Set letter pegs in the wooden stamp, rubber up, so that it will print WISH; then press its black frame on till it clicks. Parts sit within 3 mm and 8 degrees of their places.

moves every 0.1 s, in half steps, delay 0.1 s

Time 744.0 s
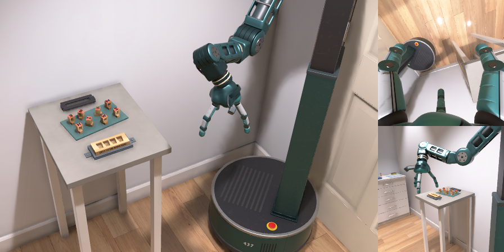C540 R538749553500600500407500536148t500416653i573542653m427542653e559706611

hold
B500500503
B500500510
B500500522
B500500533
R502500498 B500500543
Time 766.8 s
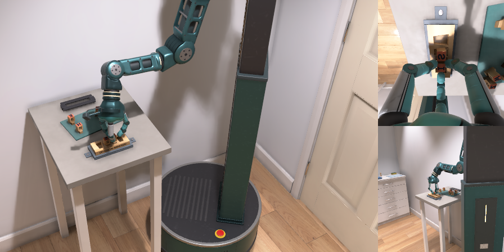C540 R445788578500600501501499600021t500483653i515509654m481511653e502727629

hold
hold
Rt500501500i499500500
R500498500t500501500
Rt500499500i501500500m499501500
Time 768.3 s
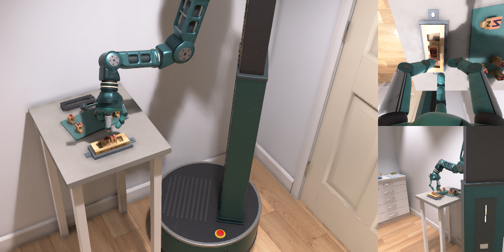C540 R442781584499600500499500600030t500477653i520512653m479512653e501727631

R447500609500494500500
R447502609502492500500
R450504604502494500500
R460516582502496500500
R473530557502496500500i499500500
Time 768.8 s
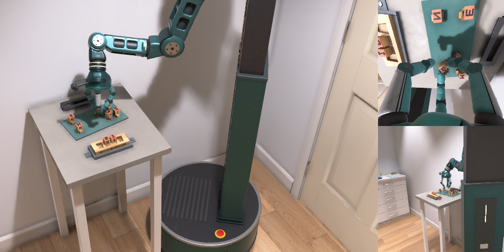C540 R428781613500600499494501600030t500477653i520512653m480511653e493725638

R488522529
R496508509
hold
hold
hold
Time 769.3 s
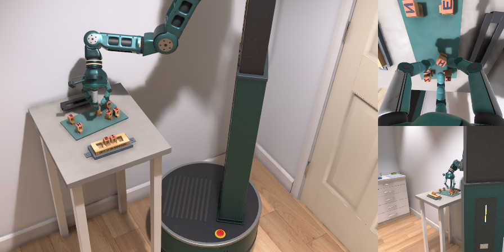C540 R425785621500600500492500600029t500477653i520511653m480511653e489724640

hold
R500510500
R500520500498498500500
R500528498
R500530500
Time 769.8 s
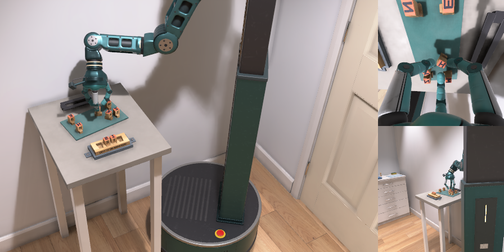C540 R425787621500600500491500600029t500477653i520511653m480511652e489724640

R500520500
hold
hold
hold
Ri494497500m506496500
hold
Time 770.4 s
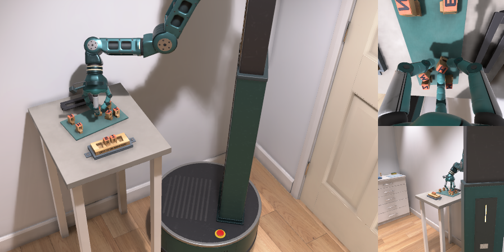C540 R424791621500600499491501600029t500477653i520511653m480511652e488723640

hold
Ri497498500m503498500
Ri495497499m505497499
Ri493496498m507496498
Ri492495497m508495497
Ri490494495m510495495
Ri490494494m510494494
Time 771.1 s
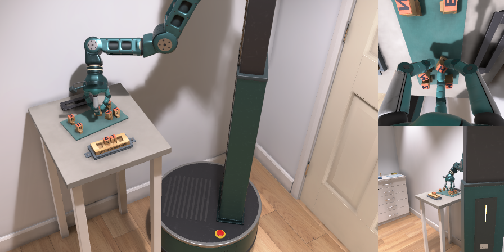C540 R424791621500600499491501600022t500477653i515509654m485509654e488723640

Ri489494493m511494493
hold
hold
R500498500
R500490500e500490500
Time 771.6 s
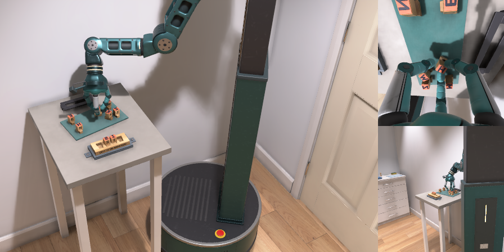C540 R425791621500600499491501600022t500477653i515508652m485509652e488723640

R500476500e500476500
R500466500e500466500
R500470500e500468500
R500484500e500482500
hold
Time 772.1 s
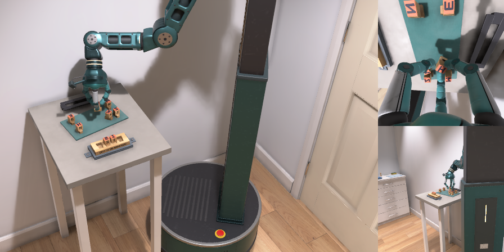C540 R425785620500600499491501600022t500477653i515508652m485509652e488717640

hold
hold
hold
R499482496500486502500
R498466488501468504500
R490466480502444508500
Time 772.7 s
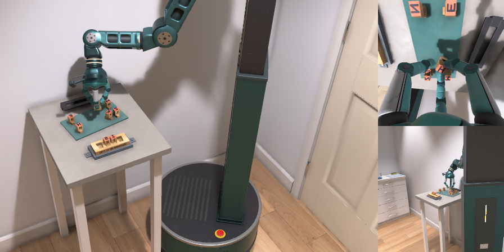C540 R424783620499600499484500599022t500477653i515508652m485509652e488717640

R482478473502428510500
R477488468502420512500
R475492467505418515500
R476496464505418515500
R478498462507418515500
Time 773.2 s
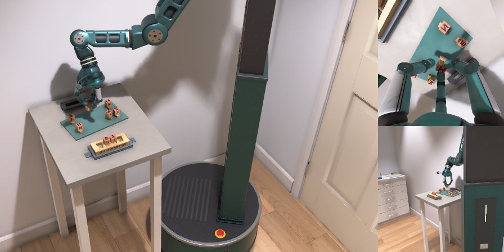C540 R419778612488599498426492566022t500477653i515508652m485509652e479712635

R480498461507418515500
R484498461509418514500
R487500460511418512500
R494500460512418510500
R502500461512418508500
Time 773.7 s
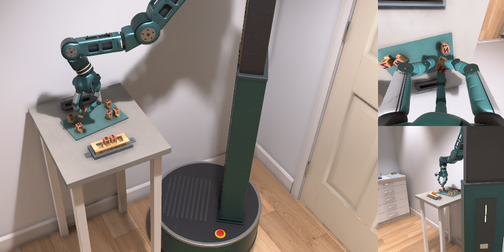C540 R414778602479597493402478496021t500477653i515508652m485509652e471706626

R508498461514418507500
R511498465515418505500
R511498467515418505500
R513498467513418505500
R516498468513418503500
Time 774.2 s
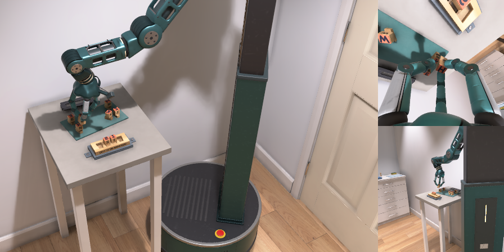C540 R416778592480597489434479428021t500477653i515508652m485509652e473704616

R516500470515418503500
R519500474515418503500
R519500475515418503500
R519500475515418503500
R520500477513418501500
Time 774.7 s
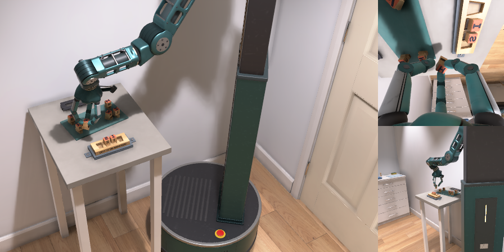C540 R421778585486598489504490401021t500477653i515508652m485509652e481708612

R520500479513418501500
R518502480513416501500
R518502480512416499500
R517500482512418499500
R517500482510418500500
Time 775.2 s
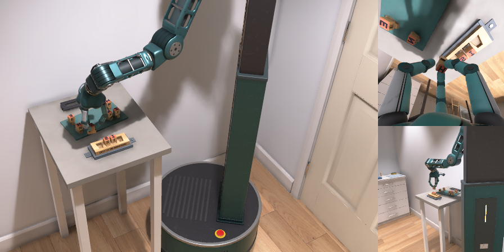C540 R426778579493600493572500431021t500477653i515508652m485509652e491713614

R517502482508418498500
R517502482508416498500
R515502483508416498500
R513502483505416497500
R510502481504416497500
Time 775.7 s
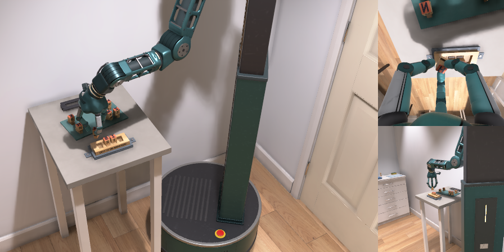C540 R430778574498600499600502501021t500477653i515508652m485509652e497717619

R508508480502420500500
R505524487502444500500
R503538493502470500500
R502528498
R500510500498498500500
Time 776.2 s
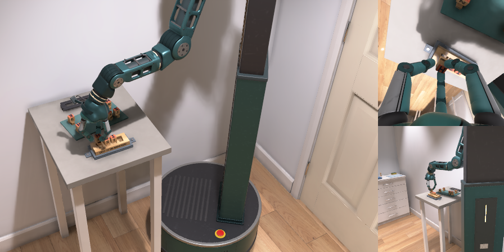C540 R432784571500600501587500550021t500477653i515508652m485509652e498718621

hold
hold
hold
R502502502500500498500
R505506503
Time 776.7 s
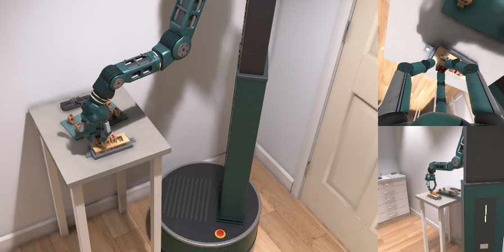C540 R432784571500600500587500550021t500477653i515508652m485509652e498718621

R505508503502502498500
R502508502
R500508500500500500500
R500510500
R500510502
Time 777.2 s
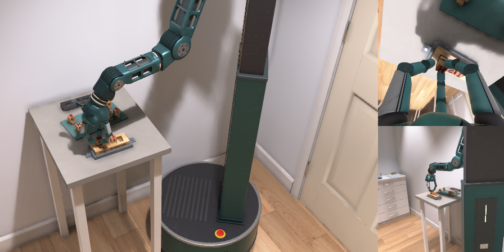C540 R433786571501600500587499549021t500477653i515508652m485509652e498718621

R500510502
R500510500
R500510500
R500506500
hold
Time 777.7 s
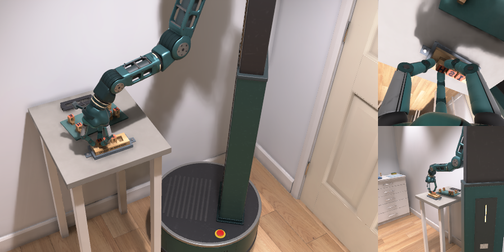C540 R433789571501600500587499549021t500477653i515508652m485509652e497718621

hold
hold
Ri499500500m501500500
R500498500
R500496500t500499500i501500500m499500500
Rt500498500i501500499m499500499
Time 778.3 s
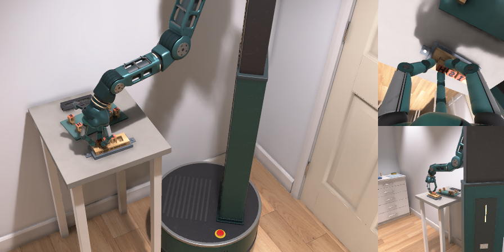C540 R433789571501600500587499549023t500477653i516509653m484509653e497718621

R500498500i501501499
R500498500t500501500
R500494500
R498490500500502500500
R494476499496508503500
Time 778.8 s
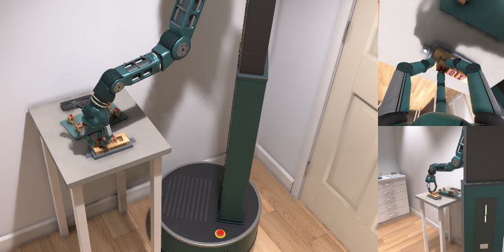C540 R433788571501600500587499549025t500476653i517510652m483510652e497718621

R489460496493520508500
R486466501491544508500m499501500
R483480506487568507500i502501500m497502500
R482488510485580505500
R484492512484582503500i502501500
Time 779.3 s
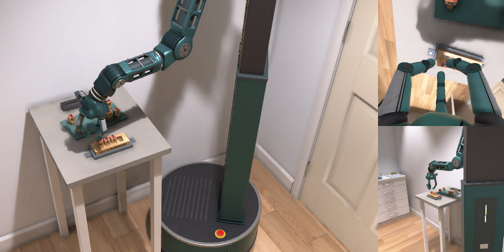C540 R429781572494600493599507513027t500477652i518510652m482511652e499718621

R486496513486582501500
R487498515485582499500
R487498515483582497500
R489498517483582495500
R490500519483582495500
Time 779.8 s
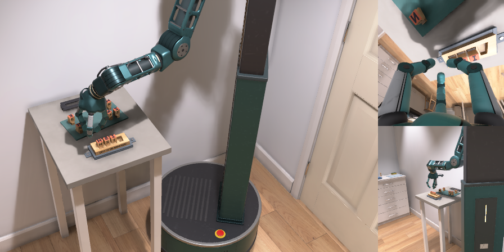C540 R425780575487598486585504447029t500477653i519511652m480511652e496717618

R488502521484582493500
R487500523484582493500
R487500525482580494500
R489500527482580492500
R489498527482580492500
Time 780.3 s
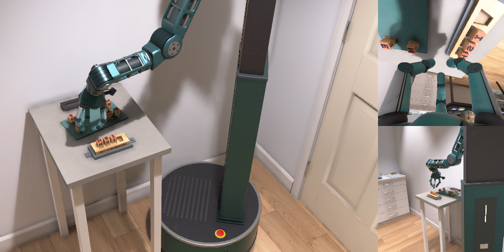C540 R422780581480596483525488404029t500477653i519511652m480511652e489713615

R490496531484580491500
R488496531482580492500
R489498533482580492500
R489498535482582492500
R492498539482580492500
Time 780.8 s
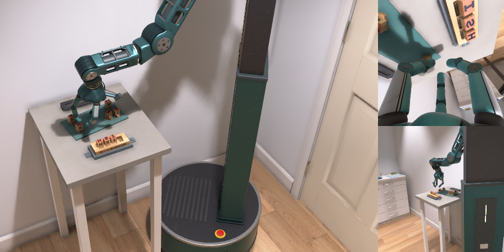C540 R419779589474595484452473416029t500477653i519511652m480511652e482710617

R494498540482580492500
R494500540482580492500
R496500542482580494500
R503502544484580491500
R511504545483580487500
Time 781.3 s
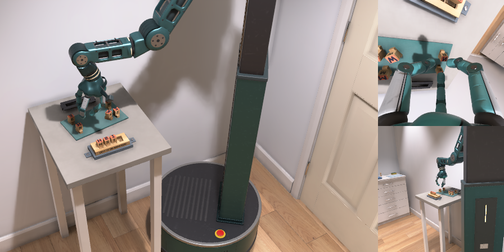C540 R417779599471595489408469476029t500477653i519511652m480511652e479711625

R524506546486580482500
R535510548490578480500
R546514545495574475500
R556518541496568470500
R556522531500552469500
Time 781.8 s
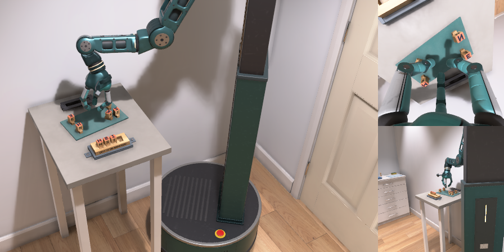C540 R425781612482598497413486547029t500477653i519511652m480511652e484715634

R549524520501534475500
R528514508501518485500
R511506504501506494500
R500500500
hold
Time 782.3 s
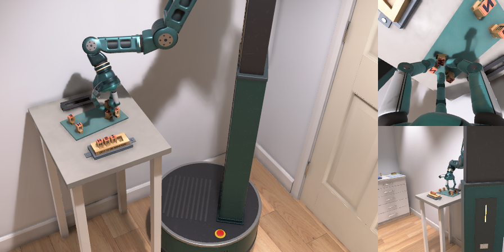C540 R436785617500600500429500570029t500477653i519511652m480511652e488717637

hold
hold
R500508500
R500518500
R500528500
R500530500
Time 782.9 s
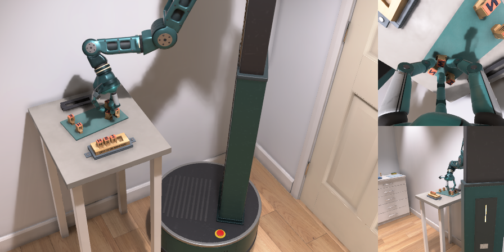C540 R436788617500600500429500570029t500477653i519511652m480511652e487716637

R500520500
hold
hold
hold
Rt500507500i495497500
hold
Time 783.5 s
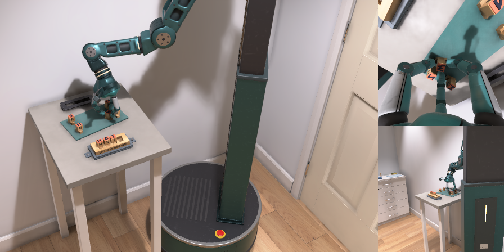C540 R436791617500600500429500570029t500477653i519511652m480511652e486716637

hold
Rt500504499i496497500
Rt500505499i493496499
Rt500507498i491495498
Rt500508498i489494497
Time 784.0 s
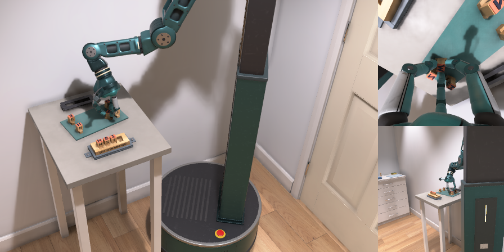C540 R436791617500600500429500570023t500483653i516509654m480511652e486716637

Rt500509496i488493495
R500502502i487492493
hold
hold
hold
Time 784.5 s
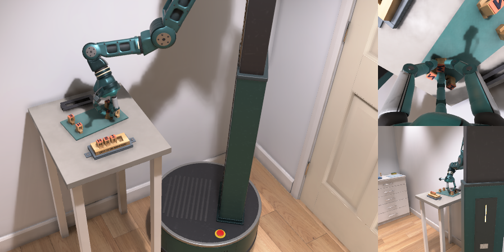C540 R435791617500600500429500570021t500483653i515509654m480511652e486716637

R496476499500502502500
R491450496499502506500
R489438476498512511500
R492442453497524513500
R512462430496536509500
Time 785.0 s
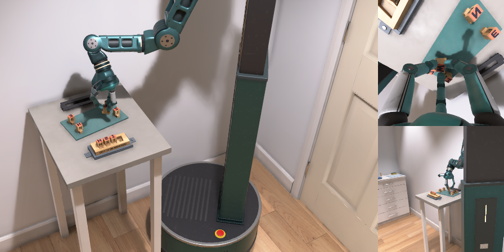C540 R433781613494600499433497575021t500483653i515509654m480511652e489717637

R531486414495546503500
R546498409495550497500
R553500411494550493500
R558504416498550490500
R557508423500548490500
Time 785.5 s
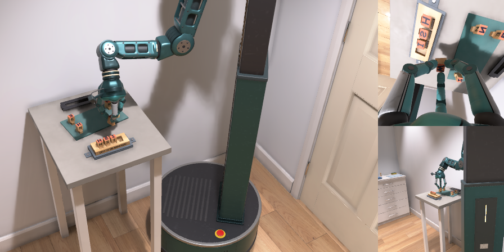C540 R444778591495600499470499595021t500483653i515509654m480511652e501721633

R538524449501534494500
R520538477499516496500
R505530495
hold
hold
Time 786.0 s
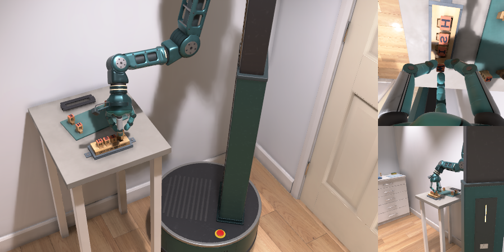C540 R451784582500600501490499599021t500483653i515509654m480511652e506722632

hold
hold
R497502496500500502500
R495504495
R495506497502500502500
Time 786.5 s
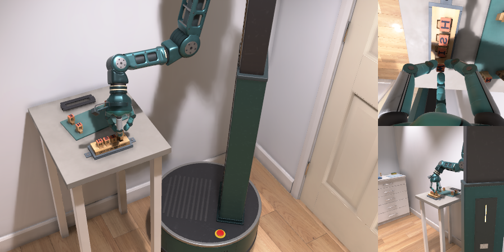C540 R450784581499600501490499599021t500483653i515509654m480511652e506722632

R498508500
R500508500
R500508500
R500510500
R500512500
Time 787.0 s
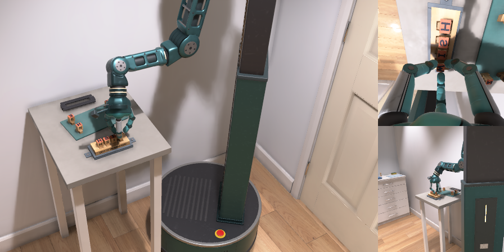C540 R450786581498600502490498599021t500483653i515509654m480511652e505722632

R500510500
R500508500
R500506500
hold
hold
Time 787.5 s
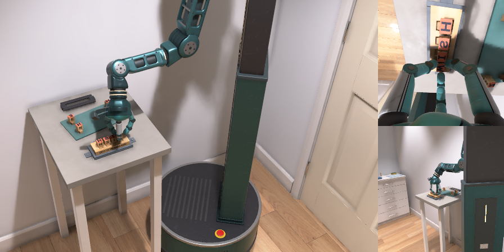C540 R450789581498600502490498599021t500483653i515509654m480511652e505722631

R500498500t500501499i499500499
Rt500501500
R500498500t500499500i500500499
R500498500i500500499m499501500
R500496500t500499500i501500500m498501500
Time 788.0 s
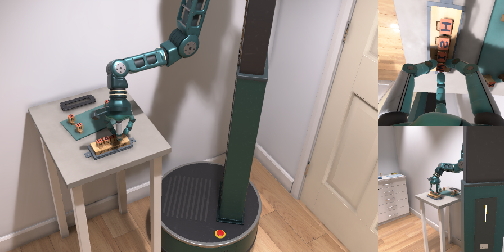C540 R450788581498600501490498599024t500481654i516510654m480511652e505722631

Rt500498499i502501500m497502500
R500496500t500493499i505503500m494503500
R498492500500498500500t500488499i511506499m490506500
R495474505500490500500t500485500i513508499m487508500
R486458511498478502500t500484500i515509499m484509500
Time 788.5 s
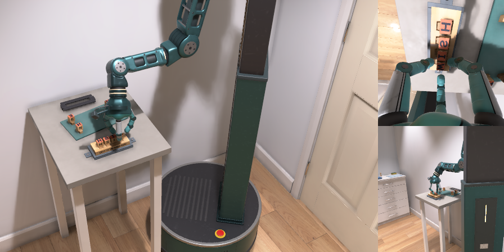C540 R450787581498600501489498599041t500472653i523513653m473516652e505722631

R465462520497454507500t500484499i515509499m484509500
R447478528499434513500t500485500i514508500m485509500
R435488530499424516500m491505500
R430492529502422518500m497502500
R429492529505422522500t500498500m501499500
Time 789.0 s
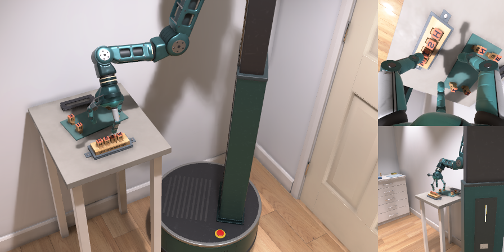C540 R438779587488599496441496581086t500451653i543525653m453527652e496719630

R429490531507424523500m503498500
R431490533511424522500
R433488532514422519500
R440490535518422517500
R447492538520422516500
